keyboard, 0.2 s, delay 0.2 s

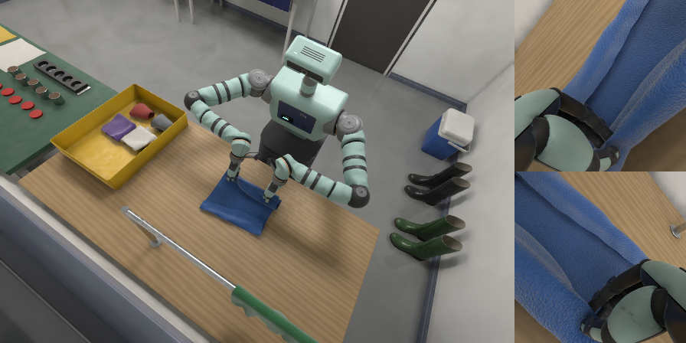R -6 969 557, 12 97 20, -53 24 -82, 4, tips 14 32 103, 18 49 105, 4 49 105. L 152 967 469, 13 97 19, 53 -23 82, 8, tips 14 -32 102, 18 -51 104, 4 -54 105. Base. Camera 1832, 8 85 52, 100 -10 0

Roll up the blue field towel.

R> x4 L> d1 f1 x8 thumb 0 -1 0
